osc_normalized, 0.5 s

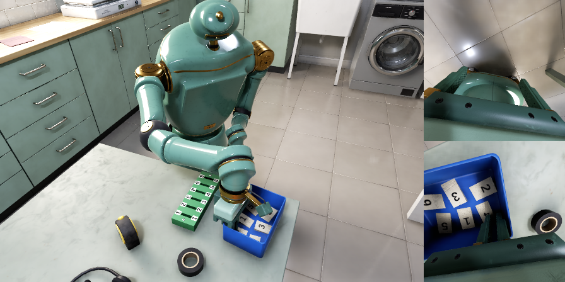R 762 -243 746, 7 -7 -99, 52 -85 10, 11. L 347 31 477, 0 0 -100, 0 -100 0, 110. Camera 1109 -470 1349, -71 36 -61, 47 88 -2

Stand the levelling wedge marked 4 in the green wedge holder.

[-0.042, 0.066, 0.019, 0.017, 0.013, 0.002, 0.22, 0.000, 0.000, 0.000, 0.000, 0.000, 0.000, -1.00]
